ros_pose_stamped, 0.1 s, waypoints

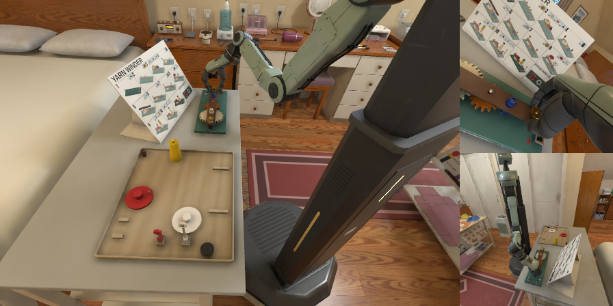R 670 107 75, 1 0 -100, 55 83 0, 33, tips 20 30 148, 31 82 150, 8 82 149, -13 48 80. Base. Camera -282 526 630, 62 -35 -70, -45 -89 5
pose: {position: {x: 0.6705, y: 0.1070, z: 0.0745}, orientation: {x: 0.289, y: 0.957, z: -0.001, w: 0.003}}
gripper: {position: 0.0330}
thumb: {thumb_x: 0.0197, thumb_y: 0.0301, thumb_z: 0.1485}
index: {index_x: 0.0312, index_y: 0.0821, index_z: 0.1497}
middle: {middle_x: 0.0082, middle_y: 0.0823, middle_z: 0.1493}
ring: {ring_x: -0.0133, ring_y: 0.0484, ring_z: 0.0796}
base: {forward: 0.0000, left: 0.0000, turn_left: 0.000}

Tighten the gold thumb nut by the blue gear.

pose: {position: {x: 0.6712, y: 0.1057, z: 0.0752}, orientation: {x: 0.057, y: 0.998, z: -0.002, w: 0.000}}
gripper: {position: 0.0298}
thumb: {thumb_x: 0.0197, thumb_y: 0.0328, thumb_z: 0.1484}
index: {index_x: 0.0301, index_y: 0.0809, index_z: 0.1497}
middle: {middle_x: 0.0082, middle_y: 0.0810, middle_z: 0.1493}
ring: {ring_x: -0.0132, ring_y: 0.0484, ring_z: 0.0787}
base: {forward: 0.0000, left: -0.0001, turn_left: 0.000}
